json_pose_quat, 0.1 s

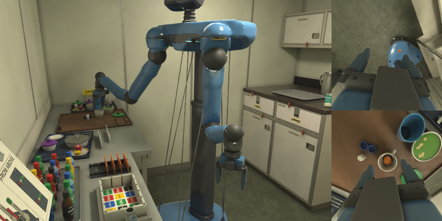R 217 -761 977, 7 -16 -98, -93 -36 0, 78. L 246 453 866, 0 0 -100, 34 -94 0, 94. Base. Camera 1083 988 1445, -64 -72 -26, -75 67 -1
{"right": {"position": [0.217, -0.761, 0.977], "rotation": [0.049, 0.821, -0.565, 0.074], "gripper": 0.078}, "left": {"position": [0.246, 0.453, 0.866], "rotation": [0.001, 0.985, 0.174, -0.001], "gripper": 0.094}, "base": [0.000, 0.000, 0.000]}

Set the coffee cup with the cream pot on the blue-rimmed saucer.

{"right": {"position": [0.217, -0.761, 0.974], "rotation": [0.049, 0.822, -0.563, 0.074]}}
